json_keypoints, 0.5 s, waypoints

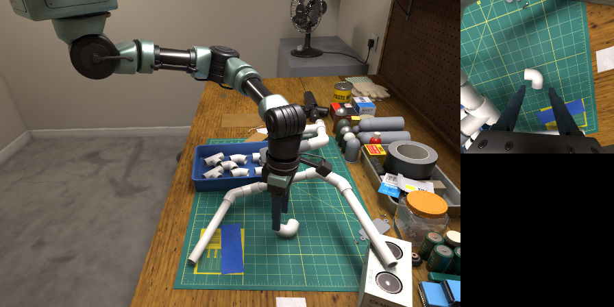R 241 -390 59, 0 0 -100, -92 -39 0, 48. Camera -163 -708 563, 54 64 -54, 74 -67 -5
{"arm": {"points": [241.1, -389.8, 178.6, 272.3, -376.2, 58.6, 209.5, -403.0, 58.6]}}

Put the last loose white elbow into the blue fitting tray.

{"arm": {"points": [239.5, -389.3, 137.4, 271.5, -375.4, 17.6, 209.1, -403.2, 17.1]}}
